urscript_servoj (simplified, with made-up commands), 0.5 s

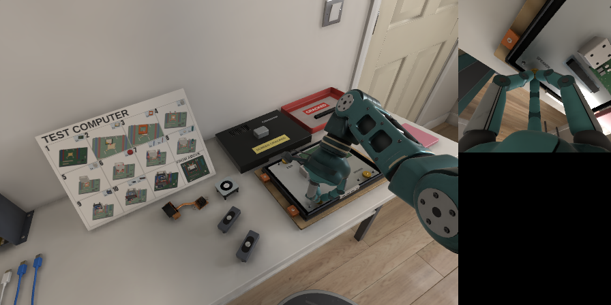R joints -24 -2 92 34 -112 61, 280 154 55, 0 0 -100, 87 -50 0, 5, tips 0 -11 152, 10 6 153, -9 5 153. Torso joints 829. Base. Camera -113 183 559, 65 36 -67, 37 -92 -13
servoj([-0.4255, -0.0318, 1.6015, 0.5968, -1.9522, 1.0635])
rq_move(247)
set_thumb([0.000, -0.011, 0.152])
set_index([0.010, 0.006, 0.153])
set_middle([-0.009, 0.005, 0.153])
set_torso([0.829])
set_base([0.000, 0.000, 0.0000])

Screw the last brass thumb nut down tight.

servoj([-0.3963, -0.0520, 1.5771, 0.6414, -1.8203, 1.1912])
set_thumb([0.000, -0.011, 0.153])
set_index([0.009, 0.006, 0.153])
